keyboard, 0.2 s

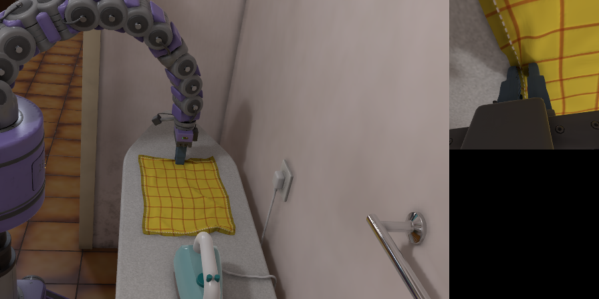R -9 850 1381, 0 100 0, 18 0 -98, 13. Base. Camera 1742, 8 49 87, 99 -16 0

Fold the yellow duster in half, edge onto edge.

> x2
